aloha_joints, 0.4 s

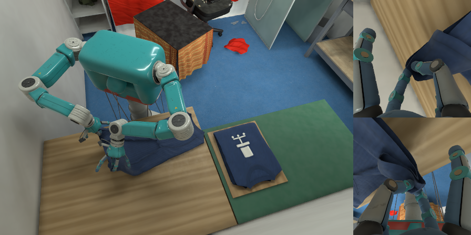R joints 94 23 -72 91 -78 91 40, 377 15 182, -15 1 -99, -68 -73 9, 0, tips 0 -4 121, 75 0 122, 0 7 125, -76 0 122. L joints 89 57 -87 121 -136 77 -40, 529 185 181, 70 5 -71, -48 -70 -53, 0, tips 0 7 120, 75 0 122, 0 -5 125, -75 0 122. Torso joints 413. Base. Camera 675 563 1132, -47 -18 -86, -35 93 0
[1.550, 0.987, -1.520, 2.115, -2.369, 1.342, -0.707, 0.00, 0.000, 0.007, 0.120, 0.075, 0.000, 0.122, 0.000, -0.005, 0.125, -0.075, 0.000, 0.122, 1.634, 0.408, -1.259, 1.596, -1.363, 1.580, 0.701, 0.00, 0.000, -0.004, 0.121, 0.075, 0.000, 0.122, 0.000, 0.007, 0.125, -0.076, 0.000, 0.122, 0.413, 0.000, 0.000, 0.000]

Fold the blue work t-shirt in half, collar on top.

[1.544, 1.018, -1.518, 2.172, -2.373, 1.370, -0.678, 0.00, 0.000, -0.017, 0.099, 0.075, 0.000, 0.122, 0.000, 0.036, 0.076, -0.076, 0.000, 0.122, 1.639, 0.395, -1.258, 1.617, -1.361, 1.576, 0.724, 0.00, 0.000, 0.023, 0.097, 0.075, 0.000, 0.122, 0.000, -0.035, 0.076, -0.076, 0.000, 0.122, 0.413, 0.010, -0.001, 0.012]
